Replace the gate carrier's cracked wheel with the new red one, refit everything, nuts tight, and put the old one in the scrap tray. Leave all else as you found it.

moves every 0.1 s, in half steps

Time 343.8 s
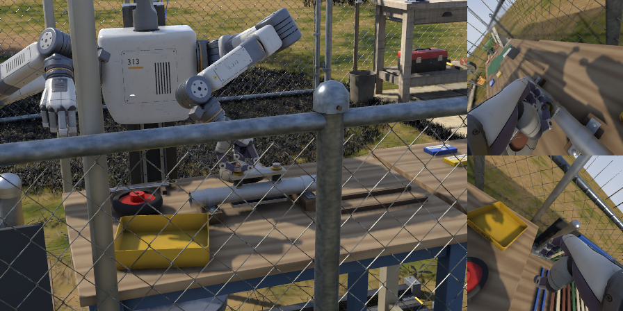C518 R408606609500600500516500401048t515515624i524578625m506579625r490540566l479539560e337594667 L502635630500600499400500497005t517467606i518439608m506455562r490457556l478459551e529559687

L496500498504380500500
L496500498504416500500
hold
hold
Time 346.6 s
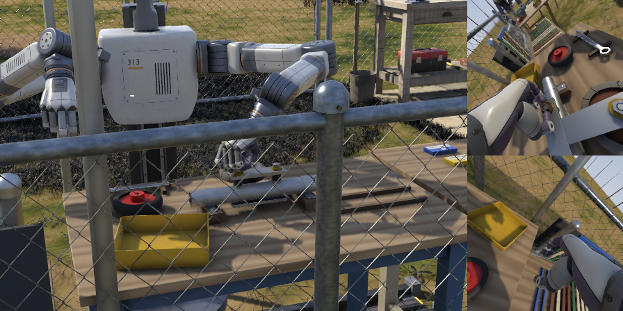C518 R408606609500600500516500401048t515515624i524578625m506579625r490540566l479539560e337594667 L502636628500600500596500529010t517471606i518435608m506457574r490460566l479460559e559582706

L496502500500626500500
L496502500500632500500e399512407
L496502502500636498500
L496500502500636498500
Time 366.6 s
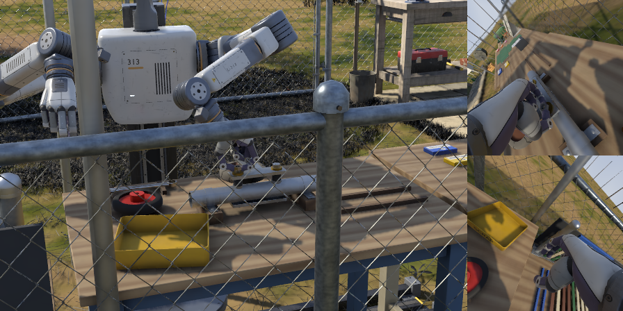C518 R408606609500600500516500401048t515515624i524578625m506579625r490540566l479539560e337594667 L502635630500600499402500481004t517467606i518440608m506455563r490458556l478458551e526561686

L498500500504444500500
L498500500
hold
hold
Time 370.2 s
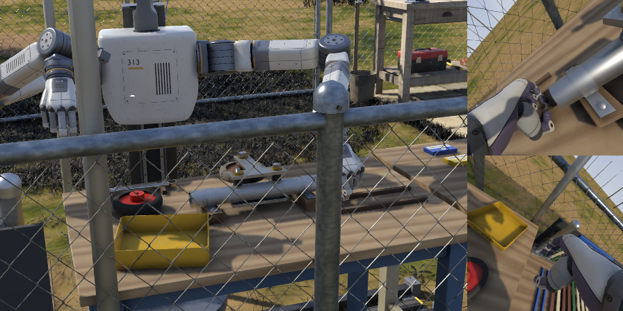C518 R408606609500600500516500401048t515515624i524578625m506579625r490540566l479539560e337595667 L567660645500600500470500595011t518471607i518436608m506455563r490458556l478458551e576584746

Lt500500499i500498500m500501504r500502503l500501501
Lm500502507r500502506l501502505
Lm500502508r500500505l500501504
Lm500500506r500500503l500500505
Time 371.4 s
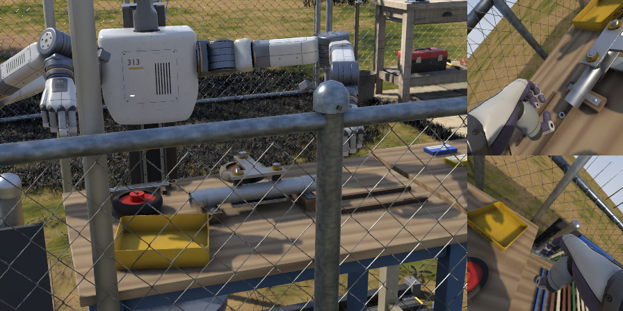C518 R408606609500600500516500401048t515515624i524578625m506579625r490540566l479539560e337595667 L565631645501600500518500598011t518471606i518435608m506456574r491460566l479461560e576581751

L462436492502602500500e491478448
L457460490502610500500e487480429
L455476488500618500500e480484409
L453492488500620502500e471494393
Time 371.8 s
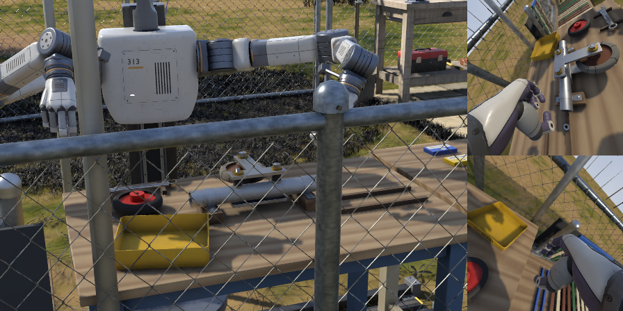C518 R408606609500600500516500401048t515515624i524578625m506579625r490540566l479539560e337594667 L557624643501600500579499562011t518471606i518435608m506456574r491459566l479461560e574578739

L449498488500620502500e460494386
L445502489500618500500e450494380
L441504489500620500500e438494381
L441504487500618498500
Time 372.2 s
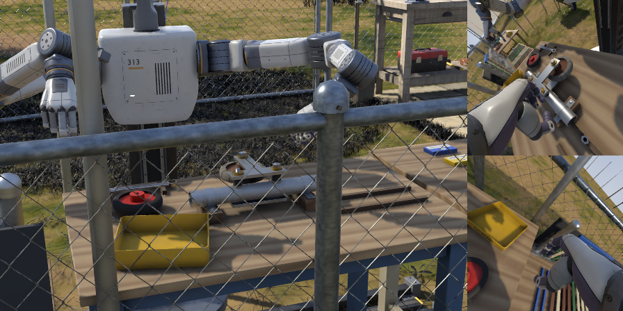C518 R408606609500600500516500401048t515515624i524578625m506579625r490540566l479539560e337594667 L547624641500600499599500488011t518471606i518435608m506456574r491459566l479461560e565577717

L443504487502618498500
L449504488502610498500
L451506490502602500500e426486424
L453504490500598500500e425456436
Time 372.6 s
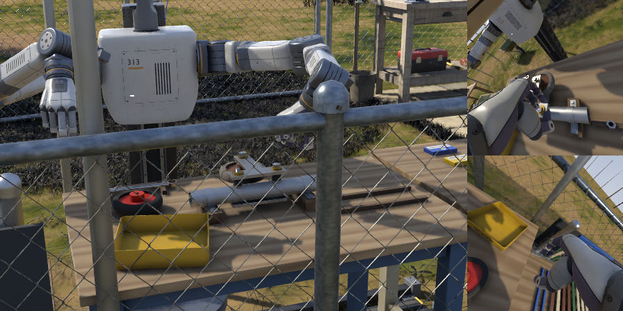C518 R408606608500600500516500401048t515515624i524578625m506579625r490540566l479539560e337594667 L536625639499600500567500426011t518471606i518435608m506456574r491459566l479461560e551577699

L453502490500598498500e421436448
L453502490500600498500e422436456
L454504492500600498500e434450467
L462512492500588500500e453470478
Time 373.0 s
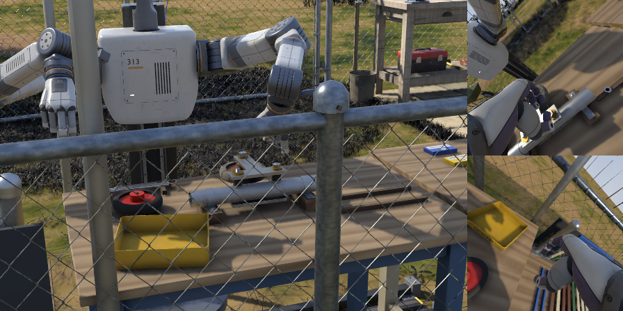C518 R408606609500600500516500401048t515515624i524578625m506579625r490540566l479539560e337594667 L529625637500600500516500401011t518471606i518435608m506456574r491459566l479461560e537565690

L474524495500558500500
L488534497500526500500
L496538498
L500536498
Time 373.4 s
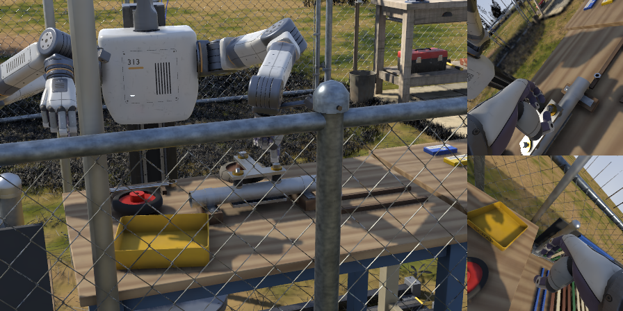C518 R408606609500600500516500401048t515515624i524578625m506579625r490540566l479539560e337594667 L525632637500600500489500401011t518471606i518435608m506456574r491459566l479461560e534566688

L500532500
L500524500
hold
hold
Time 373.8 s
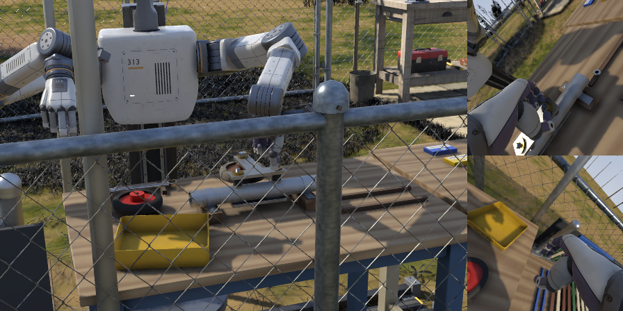C518 R408606609500600500516500401048t515515624i524578625m506579625r490540566l479539560e337594667 L525636637500600500490500401011t518471606i518435608m506456574r491459566l479461560e534569687

L500500500
hold
Lt500497501i500504500
Lt500495501i500505500
Lt500496500i500505500
Lt500497500i501505500
Lt500501499i500502499
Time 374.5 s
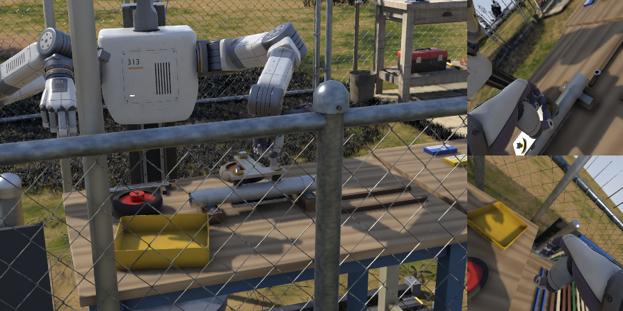C518 R408606609500600500516500401048t515515624i524578625m506579625r490540566l479539560e337594667 L525636637500600500490500401005t518468607i518439609m506457574r491459566l479461560e534568688

L500500500500494500500t500498498i501504497m500500498r500500498l500500498
L500502500500486500500t500495497i501506496m500500497r500500497l501500497
L500502498500452502500m500500497e506510502
L500500496500414502500t501494498i501508497m500500497r499500497l501499497
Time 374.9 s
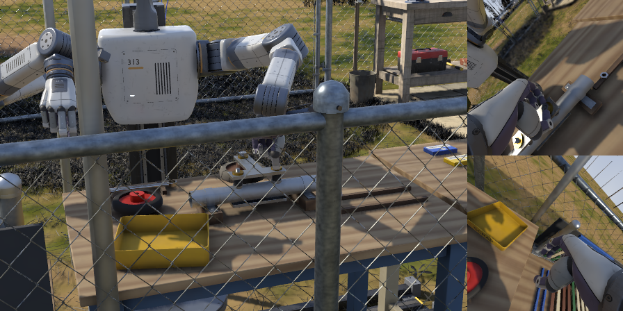C518 R408606609500600500516500401048t515515624i524578625m506579625r490540566l479539560e337594667 L525636637500600500509500400005t517468606i518439608m506456571r491460563l479461557e535569688

L502500496500384500500m500500497r499500497
L502500496500376500500m500500497l500500498
L504500498500376500500m500500497r500500497l500500498e581520558
L504502498500374502500t500494497m500500497l500500498e594524578
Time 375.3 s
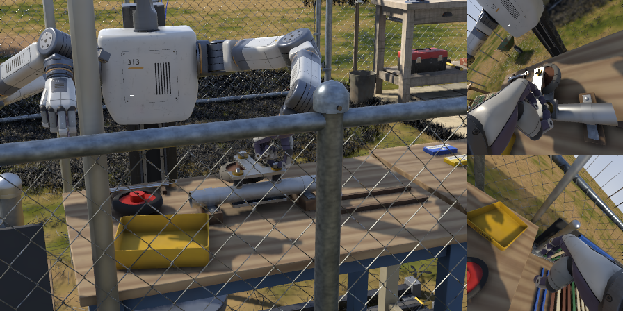C518 R408606609500600500516500401048t515515624i524578625m506579625r490540566l479539560e337594667 L525636636501600500578499437004t518467606i518440608m506456567r490460560l479460554e545573694

L504502498500374502500
L504500500500374500500m500500497r500499498l500499498
L504500500498376500500
L504500502498374500500e565480605
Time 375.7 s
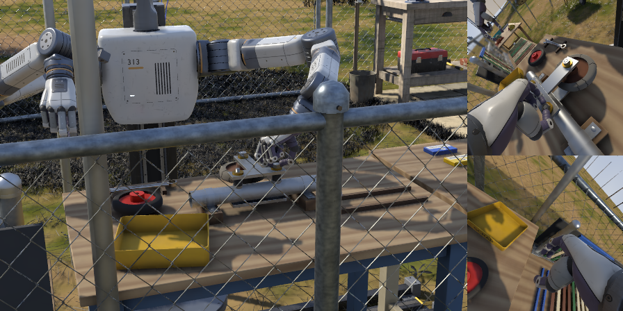C518 R408606609500600500516500401048t515515624i524578625m506579625r490540566l479539560e337594667 L526636636501600501600499505004t518467606i518440608m506456565r490459558l478459552e561575711

L504500502498382500500m500499498r500499499l500499499
L502500502498392500500
L502502502498404500500e517460557
L500502502498416500500i502508496r500499499
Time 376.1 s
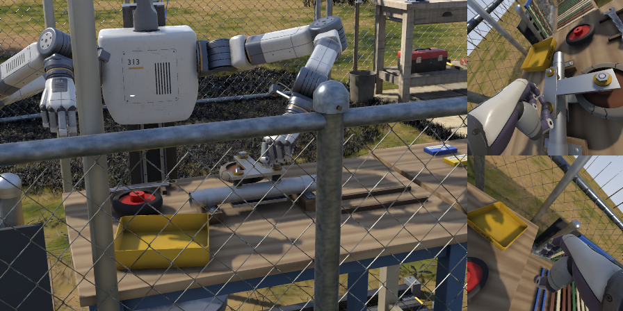C518 R408606609500600500516500401048t515515624i524578625m506579625r490540566l479539560e337594667 L526636636500600500566500575005t518467606i518439608m506455563r490458557l478458551e568569726

L500502502500428500500e491438522
L500502502500434500500
L500500502500436500500e480444501
L498502504500438500500e486468499
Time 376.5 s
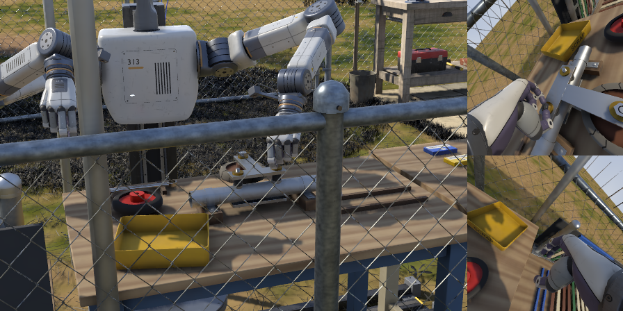C518 R408606609500600500516500401048t515515624i524578625m506579625r490540566l479539560e337594667 L527636636500600500527500596005t518467606i519439609m506455563r490457556l478458551e566557729

L498502504500436500500e496494496
L498502502502434500500e502512490
L498502502502422500500e503530478
L498502502500406498500e496536460
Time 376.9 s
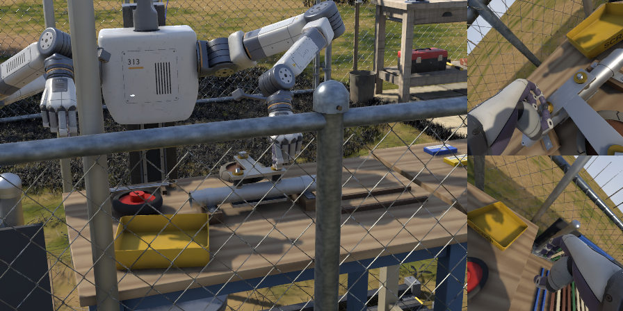C518 R408606609500600500516500401048t515515624i524578625m506579625r490540566l479539560e337594667 L527636637499600500481500598005t517467606i519439609m506455563r490457556l478458551e565559727

L498502502500390498500
L496500502500380498500
L496500502502376500500e433480405
L496500500502374500500t501495498i501508495
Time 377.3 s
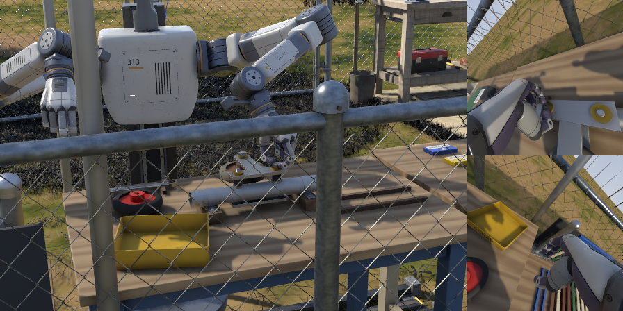C518 R408606609500600500516500401048t515515624i524578625m506579625r490540566l479539560e337594667 L526635637499600499417500556005t517467606i519439608m506455563r490457556l478458551e558559714

L496500500502374500500e423494408
L496500500502374498500
L496500498502374498500e430516425
L496502498502374500500
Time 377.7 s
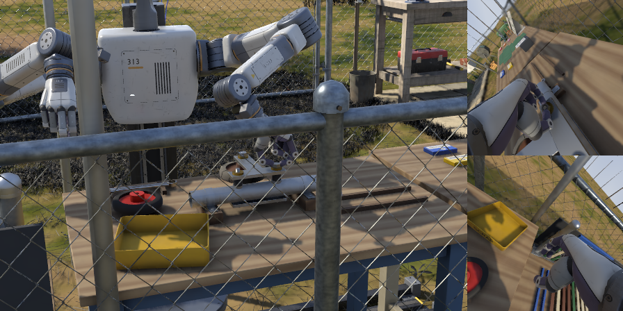C518 R408606609500600500516500401048t515515624i524578625m506579625r490540566l479539560e337594667 L526635637500600499401500487005t518468606i519440608m506455563r490457556l478458551e545560698

L496500498502396502500
L496502500502438502500
hold
L498502500
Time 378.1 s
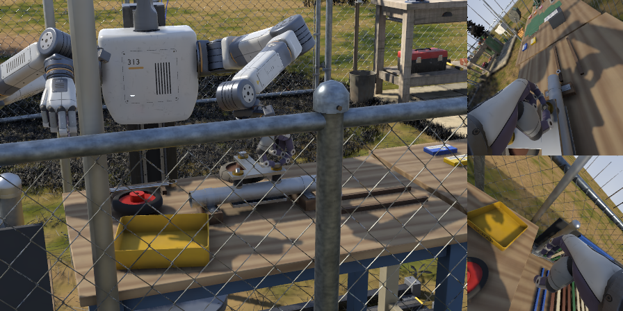C518 R408606609500600500516500401048t515515624i524578625m506579625r490540566l479539560e337594667 L526635637500600499418500443005t518468606i519440608m506455563r490457556l478458551e540564693

hold
Lt501495498i501506497
L498502498502506500500t500498499i500502499
L500502500502516500500t500501500i500499500
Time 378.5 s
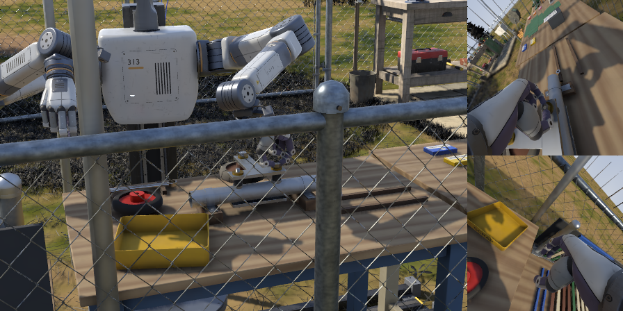C518 R408606609500600500516500401048t515515624i524578625m506579625r490540566l479539560e337594667 L525635637500600500417500445005t518467606i518439608m506455563r490457556l478458551e540564693

L500502500500554500500t500503500i500497500e515480519
L504502500500596500500t500505501i500497500
L504500500500626500500t500503500e555468561
L504500502500634500500i500499500e574490574
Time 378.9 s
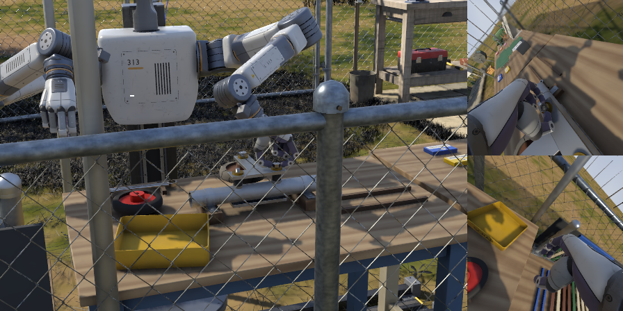C518 R408606609500600500516500401048t515515624i524578625m506579625r490540566l479539560e337595667 L526636637500600500400500505011t518472606i518436608m506455563r490457556l478458551e546560699

L502500502500634500500i500499500m500500502r500501501l500501501e584510586
L502500500500632500500i499499500m500501506r500503503l500500503
L502500498500634500500r500502506l500500503
L504500498500634500500m500501505l500500503e571532603
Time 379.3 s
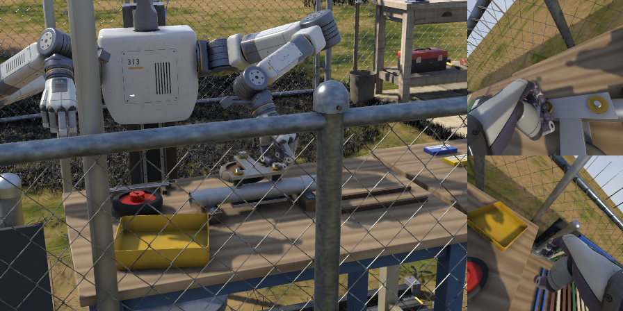C518 R408606609500600500516500401048t515515624i524578625m506579625r490540566l479539560e337594667 L526636637500600501441500580011t518472606i518435608m506456568r490460560l478459554e561563716

L502498498498620500500t499500500m500500503
L502498496498604502500m500500503r500500502l500500502
L502500496498590502500r500500502
L504500496500584502500m500500502r500500502e515516529
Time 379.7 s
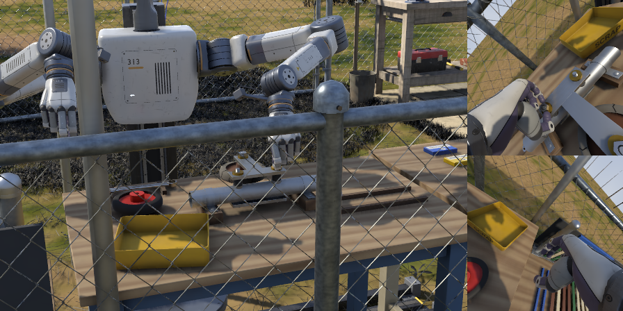C518 R408606609500600500516500401048t515515624i524578625m506579625r490540566l479539560e337594667 L526636637501600500506500600011t517472606i517435608m506457571r490460563l478459556e569568729

L502500496500582502500m500500502r500500502l501502503
L500498496500578502500m500500502r500500502e510542506
L500500498500582500500m500500502e508562492
L502502498500588500500
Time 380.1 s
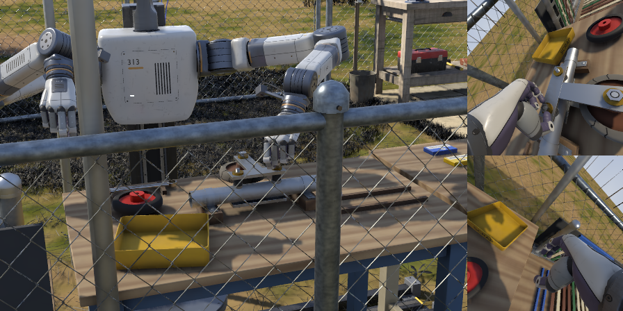C518 R408606609500600500516500401048t515515624i524578625m506579625r490540566l479539560e337594667 L526636636500600501555499583011t517472606i517435608m506457574r490460565l479461559e571575731

L500502498498592500500l500500501
L498500498500602500500
L496500500500614500500
L496500498500626500500e447514398
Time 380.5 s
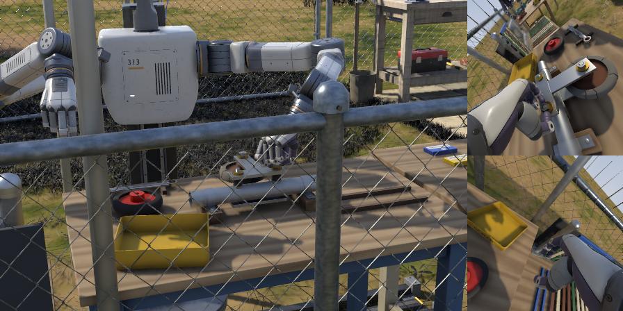C518 R408606609500600500516500401048t515515624i524578625m506579625r490540566l479539560e337594667 L526636636500600500596500529011t517472606i517435608m506457574r490460566l478461560e568582721

L496502498500632500500
L496500498500634500500
L494500502500634500500e413500396
L496500502500632498500
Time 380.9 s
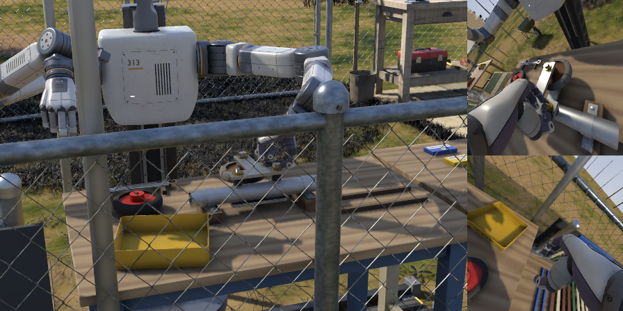C518 R408606608500600500516500401048t515515624i524578625m506579625r490540566l479539560e337595666 L525636636499600499583501445011t517472606i517435608m506457574r490460566l478461560e554584701

L498500504500628496500
L498500502500622496500e427464443
L500500502500626496500e434436457
L502496502500618496500e451434474
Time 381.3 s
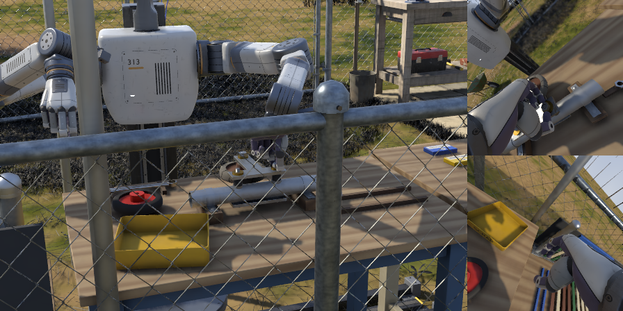C518 R408606608500600500516500401048t515515624i524578625m506579625r490540566l479539560e337594667 L525636636499600499526500404011t517472606i517435608m506457574r490460566l478461560e540578689

L502498504502576498500
hold
L504502500500504498500
hold
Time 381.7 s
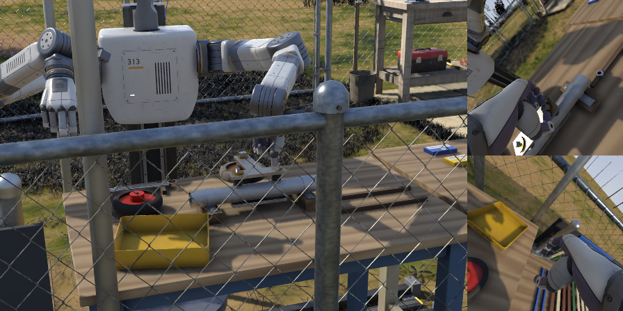C518 R408606609500600500516500401048t515515624i524578625m506579625r490540566l479539560e337594667 L525636637500600500493500400011t517472606i517435608m506457574r490460566l478461560e537574688

hold
L498498500500502500500t500498500i500503500
L500500500t500495500i501505500
Li501505500
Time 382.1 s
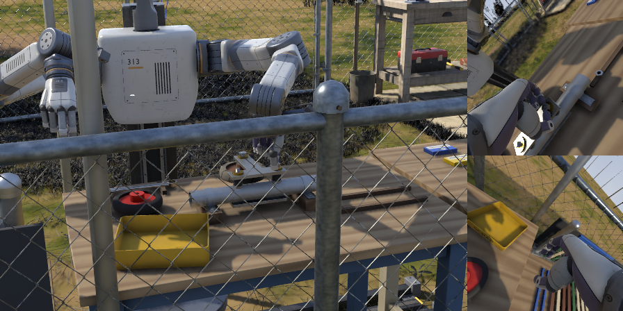C518 R408606609500600500516500401048t515515624i524578625m506579625r490540566l479539560e337594667 L525636637500600500492500400007t517469606i518438608m506457574r490460566l478461560e537574688

L500502500500498500500i501505500
L500500500500492500500t500502500i500501499
L500500500500480500500t500499499i500504498m500500499r500500499l501500499
L502500498500442500500t501496497i501506496m500500497r500500497l501500497e510510508
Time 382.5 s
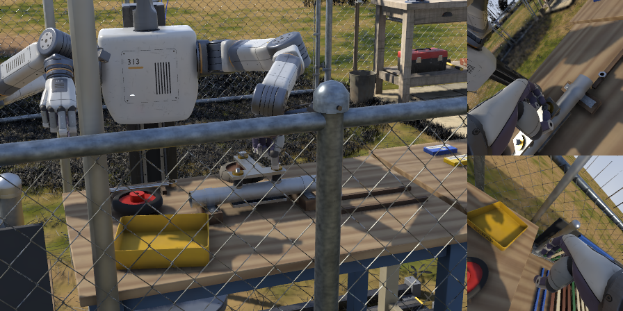C518 R408606609500600500516500401048t515515624i524578625m506579625r490540566l479539560e337594667 L525635637500600500498500400006t517469606i518439608m506457574r490460565l479461560e537574688

L502502496500400500500t501494497
L502500496500372500500t501494497i501507497m500500497r500500497e548514532
L504500496500366500500t501494498m500500497r500500497l501500498
L504500498500366500500m500500497l501500498e582496572
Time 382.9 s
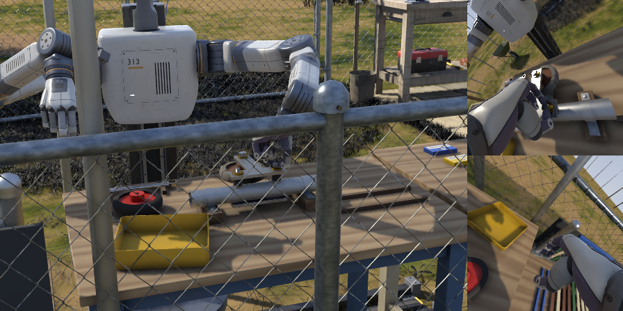C518 R408606608500600500516500401048t515515624i524578625m506579625r490540566l479539560e337594667 L525636636501600500565500424004t518468606i518440608m506457570r490460562l479461556e545577693

L504500500498364502500m500500497r500500497l500500498e593490592
L504500500498364502500m500500497r500500497l500500498
L504500500498364502500e582480612
L504500502500370500500m500500497r500499498l500499498
